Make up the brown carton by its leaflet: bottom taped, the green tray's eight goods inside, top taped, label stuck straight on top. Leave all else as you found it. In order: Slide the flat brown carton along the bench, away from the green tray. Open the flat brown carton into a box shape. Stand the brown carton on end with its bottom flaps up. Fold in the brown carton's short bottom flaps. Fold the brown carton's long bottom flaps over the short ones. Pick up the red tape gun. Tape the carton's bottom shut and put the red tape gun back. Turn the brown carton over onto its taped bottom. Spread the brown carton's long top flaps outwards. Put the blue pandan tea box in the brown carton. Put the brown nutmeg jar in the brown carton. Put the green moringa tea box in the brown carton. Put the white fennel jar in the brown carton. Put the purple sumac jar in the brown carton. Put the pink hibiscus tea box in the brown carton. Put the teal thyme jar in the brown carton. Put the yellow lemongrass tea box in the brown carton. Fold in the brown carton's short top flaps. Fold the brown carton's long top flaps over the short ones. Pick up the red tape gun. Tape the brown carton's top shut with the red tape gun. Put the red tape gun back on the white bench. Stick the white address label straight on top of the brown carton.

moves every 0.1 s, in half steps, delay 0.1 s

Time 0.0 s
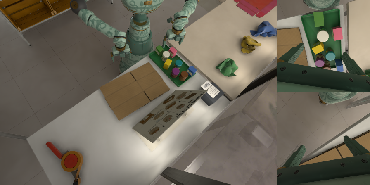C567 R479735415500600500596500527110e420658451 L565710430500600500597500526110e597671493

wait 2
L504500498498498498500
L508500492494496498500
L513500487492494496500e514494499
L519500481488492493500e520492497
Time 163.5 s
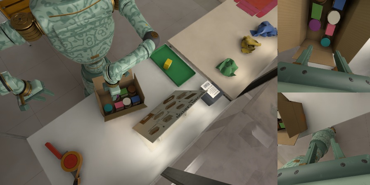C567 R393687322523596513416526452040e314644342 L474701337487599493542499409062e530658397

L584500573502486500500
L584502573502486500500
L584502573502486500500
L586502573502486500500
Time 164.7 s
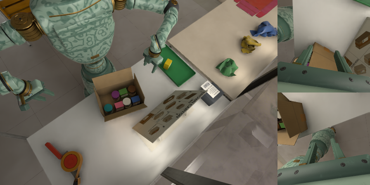C567 R393687322523596513416526452040e314644342 L526707381489599490568500427062e555658456

L580530569502486498500
L578530569500486498500
L578528569500486500500
L580528569500486500500
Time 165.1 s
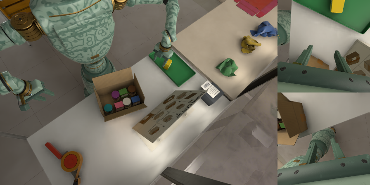C567 R393687322523596513416526452040e314644342 L546715398491599489576500435062e552652478

L578528567500488498500
L572528562500488498500
L555520549500490500500
L536512532502494500500
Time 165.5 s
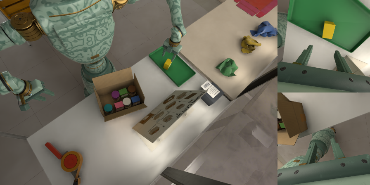C567 R393687322523596513416526452040e314644342 L561721411492599488582500442062e549647486

L519506515
L506502504500498500500
hold
hold
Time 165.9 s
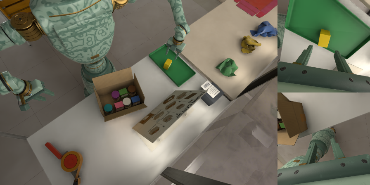C567 R393687322523596513416526452040e314644342 L566722415492599488583500445062e548646487

hold
hold
L498516500500502500500
L496532500
L496548502500504500500
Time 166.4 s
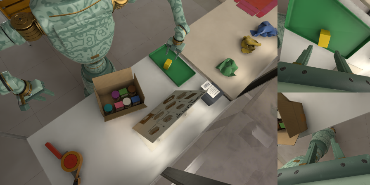C567 R393687322523596513416526452040e314644342 L566725415492599488583500444062e549647486

L496556502500504500497
L496556502
L498548500500502498497
L500540502
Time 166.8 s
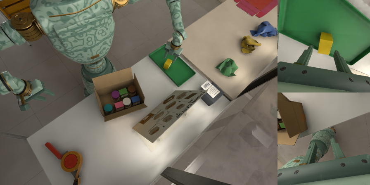C567 R393687322523596513416526452040e314644342 L565737415491599489582501442056e550651484

L500530500500500500497
L500516500
L500504500500500500497
hold
